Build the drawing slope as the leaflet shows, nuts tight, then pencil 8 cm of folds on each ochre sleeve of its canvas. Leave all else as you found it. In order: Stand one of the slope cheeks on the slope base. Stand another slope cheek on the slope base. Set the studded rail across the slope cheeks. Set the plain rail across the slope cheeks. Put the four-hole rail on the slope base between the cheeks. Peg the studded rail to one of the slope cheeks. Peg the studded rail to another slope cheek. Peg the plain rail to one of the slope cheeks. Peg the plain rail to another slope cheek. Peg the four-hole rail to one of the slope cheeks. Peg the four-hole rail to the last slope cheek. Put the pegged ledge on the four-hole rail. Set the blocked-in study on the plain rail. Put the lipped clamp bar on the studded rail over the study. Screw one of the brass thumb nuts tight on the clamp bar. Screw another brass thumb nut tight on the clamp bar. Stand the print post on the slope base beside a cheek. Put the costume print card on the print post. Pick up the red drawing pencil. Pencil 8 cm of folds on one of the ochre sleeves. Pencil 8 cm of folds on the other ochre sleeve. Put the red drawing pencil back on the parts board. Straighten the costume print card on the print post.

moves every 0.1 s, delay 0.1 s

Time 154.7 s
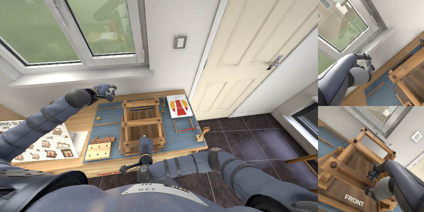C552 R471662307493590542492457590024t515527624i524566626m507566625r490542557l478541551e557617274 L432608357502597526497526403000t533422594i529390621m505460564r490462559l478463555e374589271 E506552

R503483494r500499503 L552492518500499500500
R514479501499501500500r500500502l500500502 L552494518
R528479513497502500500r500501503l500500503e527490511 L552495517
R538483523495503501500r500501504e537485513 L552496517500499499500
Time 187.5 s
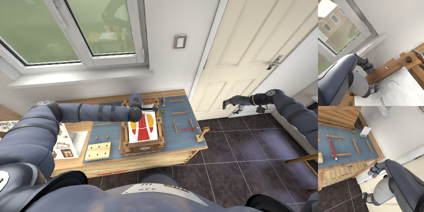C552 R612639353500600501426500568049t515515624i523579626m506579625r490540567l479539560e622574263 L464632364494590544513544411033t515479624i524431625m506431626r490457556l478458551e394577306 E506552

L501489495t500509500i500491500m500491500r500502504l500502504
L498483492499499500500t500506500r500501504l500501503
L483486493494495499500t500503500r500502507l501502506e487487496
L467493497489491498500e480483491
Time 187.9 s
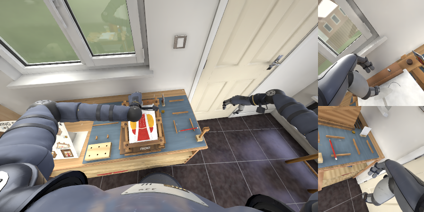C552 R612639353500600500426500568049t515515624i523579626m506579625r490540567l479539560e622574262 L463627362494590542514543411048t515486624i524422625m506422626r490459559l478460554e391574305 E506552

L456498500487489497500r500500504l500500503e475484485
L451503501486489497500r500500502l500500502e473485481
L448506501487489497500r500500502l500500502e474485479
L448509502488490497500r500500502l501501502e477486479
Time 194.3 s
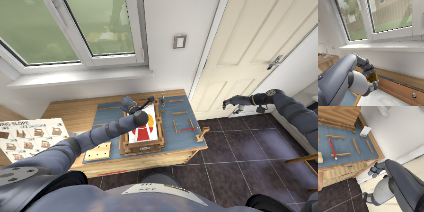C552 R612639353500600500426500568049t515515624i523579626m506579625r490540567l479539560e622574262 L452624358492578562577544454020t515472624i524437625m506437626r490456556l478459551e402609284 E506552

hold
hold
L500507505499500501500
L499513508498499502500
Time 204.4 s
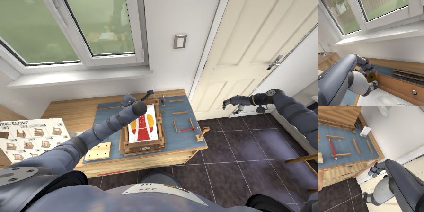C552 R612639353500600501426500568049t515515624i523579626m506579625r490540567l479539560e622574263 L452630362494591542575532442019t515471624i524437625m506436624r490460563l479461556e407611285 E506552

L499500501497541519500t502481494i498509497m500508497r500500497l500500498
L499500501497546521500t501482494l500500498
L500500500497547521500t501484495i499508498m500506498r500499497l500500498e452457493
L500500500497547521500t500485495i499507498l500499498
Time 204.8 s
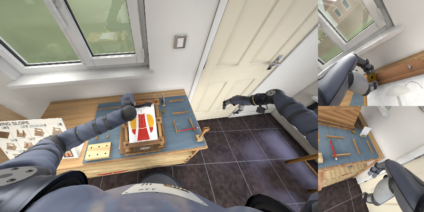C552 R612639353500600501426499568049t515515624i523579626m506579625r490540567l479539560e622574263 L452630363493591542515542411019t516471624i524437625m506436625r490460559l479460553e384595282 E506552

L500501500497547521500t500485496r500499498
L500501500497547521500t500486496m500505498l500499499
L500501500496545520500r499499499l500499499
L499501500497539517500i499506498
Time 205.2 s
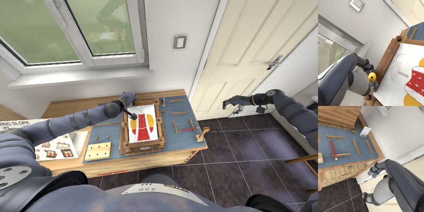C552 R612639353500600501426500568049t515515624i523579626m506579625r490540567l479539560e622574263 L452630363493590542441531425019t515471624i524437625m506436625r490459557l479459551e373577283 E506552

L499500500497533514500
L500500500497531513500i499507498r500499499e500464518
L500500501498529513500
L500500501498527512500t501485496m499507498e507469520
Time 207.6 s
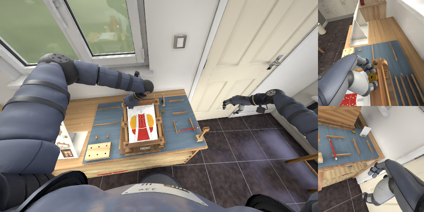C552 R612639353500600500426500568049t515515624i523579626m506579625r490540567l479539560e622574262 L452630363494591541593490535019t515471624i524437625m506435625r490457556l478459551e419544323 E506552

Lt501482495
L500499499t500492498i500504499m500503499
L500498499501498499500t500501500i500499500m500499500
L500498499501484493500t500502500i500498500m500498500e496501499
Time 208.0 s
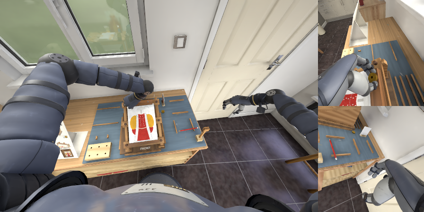C552 R612639353500600500426500568049t515515624i523579626m506579625r490540567l479539560e622574262 L452630362495591542592489536020t515472624i524437625m506435625r490457556l478459551e418544323 E506552

L500498499502465484500t500503500i500497500m500497500
L500499499503455479500t500504500i500496500m500497500
L499500499503453478500t500505500i500493500m500495500r500502502l500501502e476509493
L499500500503453477500r500502506l501502505
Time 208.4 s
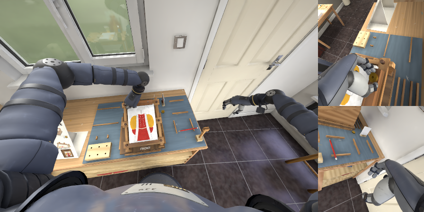C552 R612639353500600501426500568049t515515624i523579626m506579625r490540567l479539560e622574263 L452630362494591542557468576027t514475624i524433625m507431625r490457556l478459551e414547322 E506552

L500500500503452477500i499496500r500500505l500501504
L499500500503452477500r500501503l500501503e465510483
L499500500503453478500r500500502l500500502
L500500499503453478500r500500502e463508476
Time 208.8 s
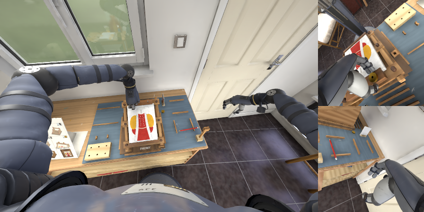C552 R612637353500600500426500568049t515515624i523579626m506579625r490540567l479539560e623573262 L452628362494591542471458586034t514478624i523428625m507428625r490459562l478461556e397550314 E506552

L500500499504453477500r500499503l501500502
L499500499504453477500r500500502e463505470
L499501499503453477500r500500502l500500502
L500499500503457479500l500500502
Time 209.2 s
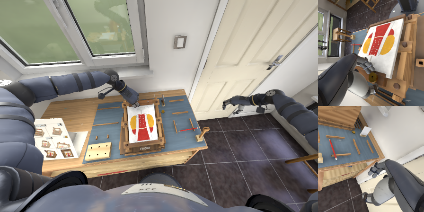C552 R612639353500600500426500568049t515515624i523579626m506579625r490540567l479539560e622573263 L452630363494590542416473547035t514478624i523428625m507428625r490459564l479461558e385554306 E506552

L500500499503464483500r500501501
L500501499503468485500r500501501
L501501499503470485500
L502500498502471486500e489517482
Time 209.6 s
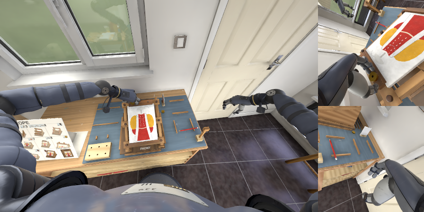C552 R612639353500600501426500568049t515515624i523579626m506579625r490540567l479539560e622574263 L452630363494590543401499489035t514478624i523428625m507428625r490460566l478461559e374556294 E506552

L502500498502472487500e491531479
L500500499502472487500
L499500500502470486500e497534480
L499500501503469486500
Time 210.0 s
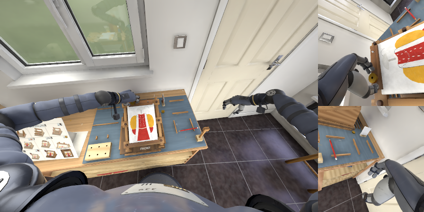C552 R612639353500600501426500568049t515515624i523579626m506579625r490540567l479539560e623574263 L452630362494591542416518448035t514478624i523428625m507428625r490460566l478461559e371569285 E506552

L500500501503467485500
L501499501503460482500
L500500501504454479500
L500500501504452478500e530547498
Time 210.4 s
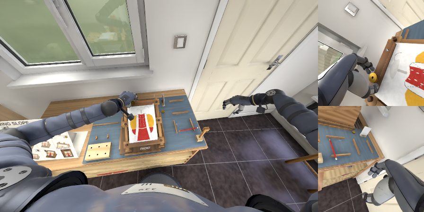C552 R612639353500600501426500568049t515515624i523579626m506579625r490540567l479539560e622574263 L452630362495591542466538414035t514478624i523428625m507428625r490460566l478461559e377587280 E506552

L500500500504452478500
L501500500503451479500
L501501500502451479500e554542509
L502501500503452478500
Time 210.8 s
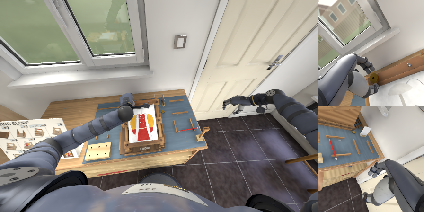C552 R612639353500600501426500568049t515515624i523579626m506579625r490540567l479539560e622574263 L452630363495591542536541416035t514478624i523428625m507428625r490460566l478461559e390602280 E506552

L502501499502458481500
L502501498500476490500
L502500499500492498500
L501500500
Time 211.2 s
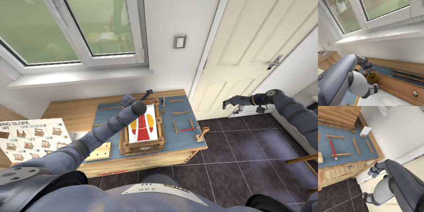C552 R612639353500600500426500568049t515515624i523579626m506579625r490540567l479539560e622574262 L451630362494590542578530446035t514478624i523428625m507428625r490460566l478461559e409614283 E506552

hold
Lt501496500i500505500m500504500
Lt501491500i500510500
L501501501t501497500i500505500m500504500
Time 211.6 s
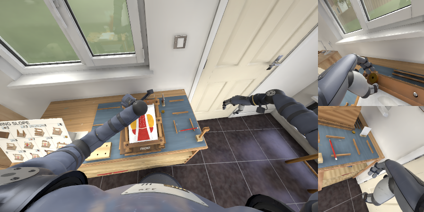C552 R612639353500600501426500568049t515515624i523579626m506579625r490540567l479539560e622574263 L452630362494591542578530446028t515475624i523432625m507431625r490460566l478461559e410614283 E506552

Lt500501501i500505500m500505500
Lt500504500
L499500500t500499500i500501500m500501500
Lt502482495i499508497m499507497r500500498l500500499
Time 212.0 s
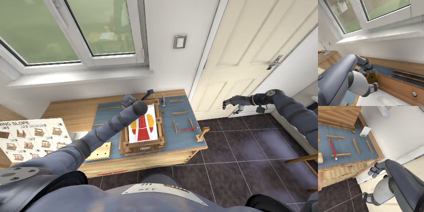C552 R612639353500600501426500568049t515515624i523579626m506579625r490540567l479539560e622574263 L452630363494591542578530446024t515476624i524436625m507435625r490460566l478461559e410614283 E506552

Lt503468489i498515495m499513494r500500497l501500497
hold
Lr500500497
Lt502475491r500500497l501500498
L499499499t502477492i498512496m500510496l500500498
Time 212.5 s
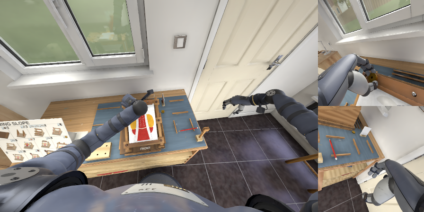C552 R612639353500600501426500568049t515515624i523579626m506579625r490540567l479539560e622574263 L452630362494591542578530446018t516471624i524438625m506437624r490460562l479461556e410614283 E506552

Lt501480494i498511497m500509497r500500497l500500498
Lt501482494i499509497m500507497l500500498
Lt500485495i499508497r500499497l500499498
Lt500486496i499507497m500506498l500499498
Lt500488497i499507498m500505498l500499498
L499499499499505502500t500487496r500499499e491496501
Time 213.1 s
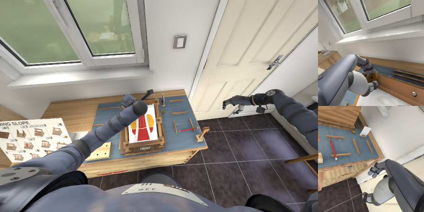C552 R612639353500600500426500568049t515515624i523579626m506579625r490540567l479539560e622574262 L452630362494591542578530446019t515471624i524438625m506436624r490459558l479460553e410614283 E506552

L499500499499513506500t500485496m500506498l500499499
L500500500499525512500t500484496i498509498m500507498r499499499l500499499
L500500500498538517500r499499499e454475494
L499500500497545520500
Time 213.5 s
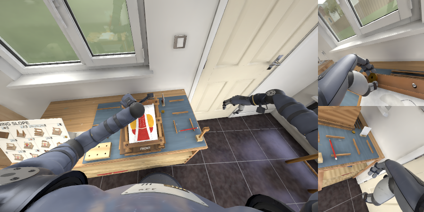C552 R612639353500600500426500568049t515515624i523579626m506579625r490540567l479539560e622574262 L452630362494590542562537431019t515472624i524438625m507436625r490458557l478459551e402610282 E506552

L499500500497547521500t501485496i499507497r500499499
L500500500497547522500t501487497i499506498m499505498e455454496
L500500500496547522500t501489497i499505498
L499500500496546521500m500504498
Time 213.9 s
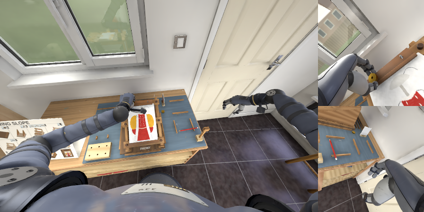C552 R612639353500600501426500568049t515515624i523579626m506579625r490540567l479539560e622574263 L452630362493590542481540411019t515472624i524438625m506437625r490457556l478458551e378588281 E506552

L499501500497546520500t500489497
L499500500497542518500
L499500500497535515500t500487497i499507498m500505498
L500500501497530513500t500486496i499508498m499507498
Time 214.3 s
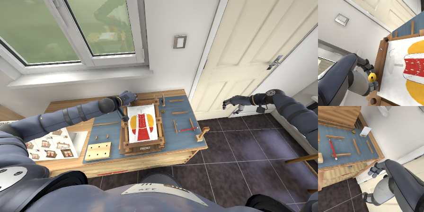C552 R612639353500600501426500568049t515515624i523579626m506579625r490540567l479539560e622574263 L452630362493590543422522442019t515472624i524438625m507436625r490457556l478458551e371571284 E506552

L500500500498529513500t501485496e502467519
L500500501498528513500
L499499501498527512500t501486497m500506498
L499499501498528513500t500487497i499507498
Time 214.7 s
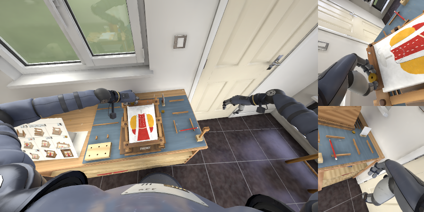C552 R612638353500600501426500568049t515515624i523579626m506579625r490540567l479539560e622573263 L452630362494590543403505475019t515472624i524438625m506437625r490457556l478458551e372561290 E506552

L500500501497534515500t499488497m500505498
L501500501496539518500t499491497i499505498m500504498
L501500501497542520500t499492498m500503499e525495528
L501500501497545521500
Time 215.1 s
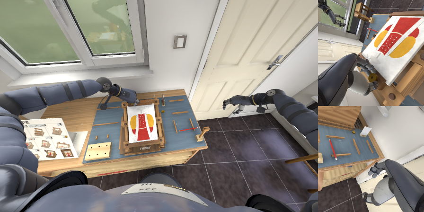C552 R612638353500600501426500568049t515515624i523579626m506579625r490540567l479539560e623573263 L452630362494590543408479532019t515472624i524438625m506437625r490457556l478458551e381557301 E506552

L501499501496547522500t499490498i499506499m500504499
L501499500496547522500t500487496i499507498m500506498e537491531
L501500500497547522500
L501500500497547523500t500488497m500505498
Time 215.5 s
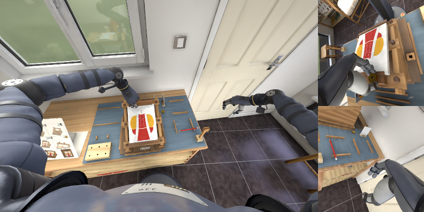C552 R612639353500600501426500568049t515515624i523579626m506579625r490540567l479539560e622574262 L451630362496590543460459582019t515472624i524438625m506437625r490457556l478458551e395554313 E506552

L501499500497547523500i499506498e539490523
L501499500497547523500
L502499500497547523500
L502499500497547523500
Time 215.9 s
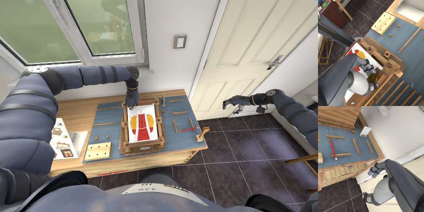C552 R612639353500600500426500568049t515515624i523579626m506579625r490540567l479539560e622574262 L451630362496591542537462585019t515472624i524438625m506437625r490457556l478458551e409550320 E506552

L501500500498547523500e524489510
L501500500498546523500
L501499500498532516500
L501499500499514507500
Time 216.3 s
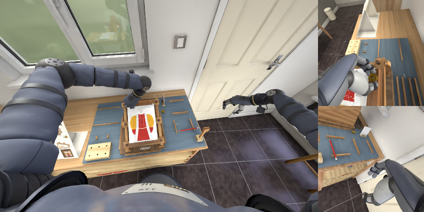C552 R612639353500600501426500568049t515515624i523579626m506579625r490540567l479539560e622574263 L451630362495591542587483546019t516472624i524438625m506437625r490457556l478458551e416546323 E506552

L501500500
hold
Lt499489497m500504498
hold
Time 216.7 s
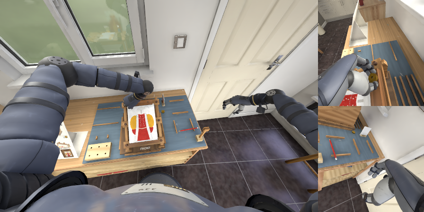C552 R612639353500600500426500568049t515515624i523579626m506579625r490540567l479539560e623574262 L452630362495591541593489535019t515472624i524438625m506437625r490457556l478458551e417546323 E506552

hold
L502500499t499488497m500505498
Li498507498m500506498
Lt500487496
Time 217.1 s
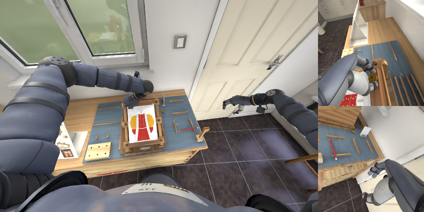C552 R612639353500600500426500568049t515515624i523579626m506579625r490540567l479539560e623574262 L452630362495591542593489535019t515471624i524438625m506436625r490457556l478458551e418546323 E506552

hold
L500500500
Lt500492498i499505499m500504499
L500499499500499500500t500498500i500501500m500501500
L500498499501492497500t500501500i500499500m500499500
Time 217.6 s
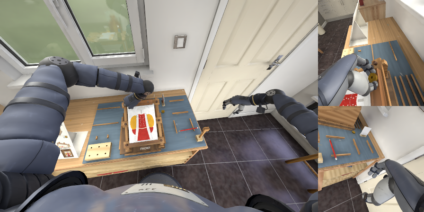C552 R612639353500600501426500568049t515515624i523579626m506579625r490540567l479539560e622574263 L452630362495591542593489536020t515472624i523437626m506435625r490457556l478458551e417546323 E506552

L500499500502475488500t500502500i500498500m500498500
L500500500503459481500t500504500i500497500m500497500e486507496
L500500499503453478500t500506500i500493500m500495499r500500501l500500501
L500499500503453477500i500492499r500500503l500502504
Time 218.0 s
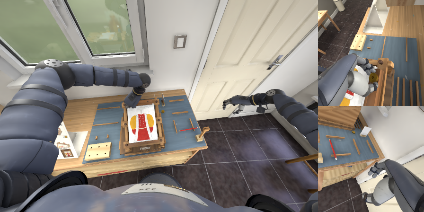C552 R612638353500600501426500568049t515515624i523579626m506579625r490540567l479539560e622573262 L452629362494590542557468576028t515476624i524433626m507432625r490457556l478458551e412548321 E506552

L499500500503453477500i500494500m500496500r500501504l500501503
L499500500503453477500i500498500r500502507l501502505e467508484
L499500499503453477500r500501504l501500503
L499499500503453478500r500499504l500500503
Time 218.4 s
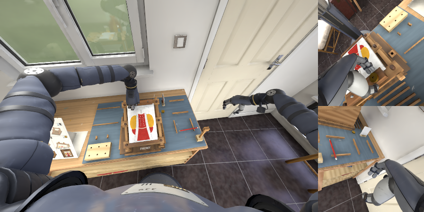C552 R612638353500600500426500568049t515515624i523579626m506579625r490540567l479539560e623573262 L452629362495590542480458588035t515478624i524427625m507428625r490459562l478460556e398553315 E506552

L499500500503453478500r500500502l500500502e463507474
L500500499504453477500r500501503
L500500499504453477500
L499500499503454478500l501500501
